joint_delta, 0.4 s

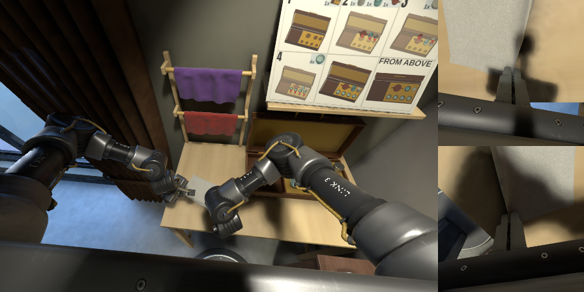R joints 67 -11 -127 104 -72 -44 146, 310 -4 22, 26 3 -97, 87 -43 22, 2. L joints 72 30 -124 109 -41 -37 42, 412 200 21, 20 -10 -98, -88 43 -22, 2. Torso joints 889. Base. Head 5 52. Camera 126 6 759, 62 5 -78, 8 -100 0

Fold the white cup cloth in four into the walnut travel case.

R499496496499500499504502 L498502499501503497497502 B500500500 E500500
